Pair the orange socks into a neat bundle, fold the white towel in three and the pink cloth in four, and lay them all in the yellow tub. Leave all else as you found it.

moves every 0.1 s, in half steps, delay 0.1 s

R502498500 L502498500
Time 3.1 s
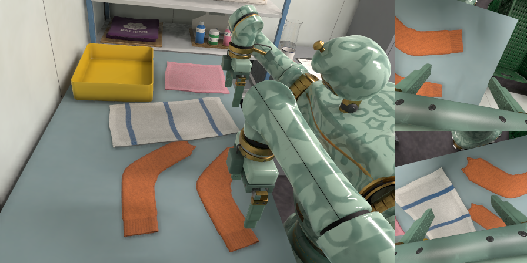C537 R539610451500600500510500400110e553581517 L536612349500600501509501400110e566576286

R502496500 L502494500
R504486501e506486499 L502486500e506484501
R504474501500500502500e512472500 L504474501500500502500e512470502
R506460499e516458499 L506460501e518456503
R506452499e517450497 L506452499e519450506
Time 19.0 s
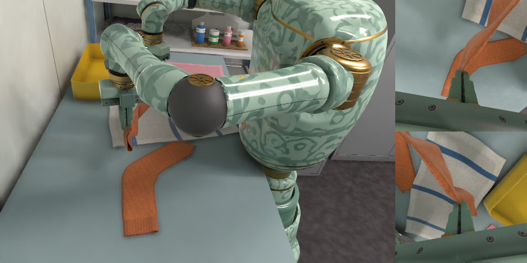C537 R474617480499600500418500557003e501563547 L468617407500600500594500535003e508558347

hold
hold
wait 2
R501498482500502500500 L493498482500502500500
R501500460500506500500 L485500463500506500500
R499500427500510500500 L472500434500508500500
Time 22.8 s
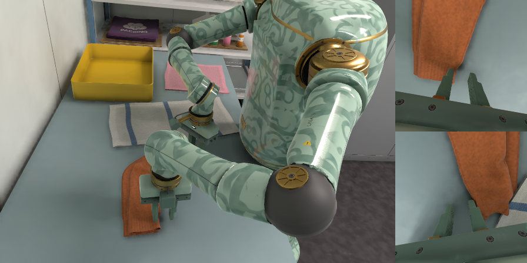C537 R514652427500600500428500569028e496589496 L497652366500600500598500521029e542571316

hold
R500490500 L500490500
R500480500 L500478500
R500466502 L502464500
R499458504 L502456500500498500514
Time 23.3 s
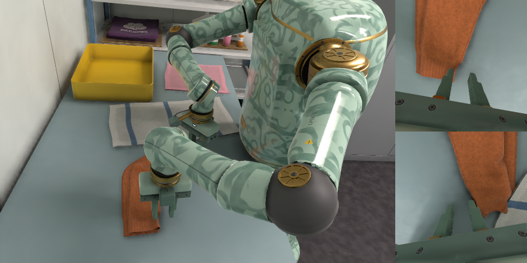C537 R514649427500600500428500569028e496588496 L497650366500600500598500521029e543570316

R493458517 L498466500500488500500
R486460534 L493480497500474500521
R473450558 L485490493502454500500
R463436577 L481494492504438501500
R458432586502500502500 L479498490504428501500
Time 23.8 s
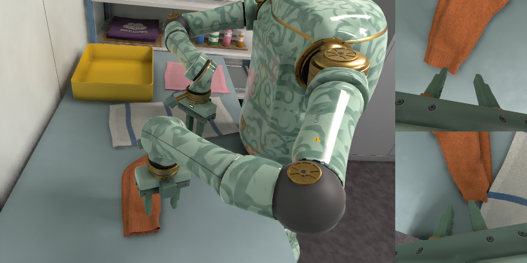C537 R509635437500600499428500569028e492578508 L494643365500600501587499549051e544568315

R460440584 L479502490504424499500
R469458565 L479506490504424499500
R480476543 L478506490502426498500
R490490521 L478506490502426498500
R497496507 L478506490504424499500
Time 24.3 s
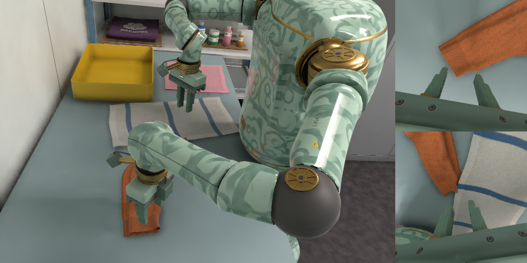C537 R502625452499600499428500569028e492569523 L489644362500600504536496593051e543572316

L479512490504426499500
L479514490504430499500
L485516493502444498500
L491516494502462498500
L494510497500480500500
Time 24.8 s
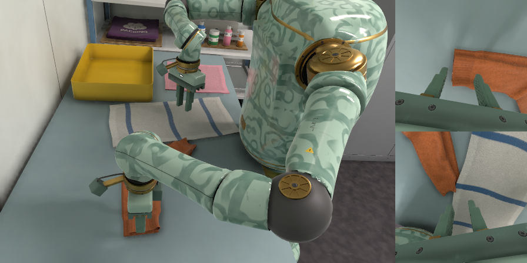C537 R502625452499600500428500570028e492569523 L484648360499600507482493598051e543575317

L498504500500494500500
hold
hold
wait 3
L502496500
hold
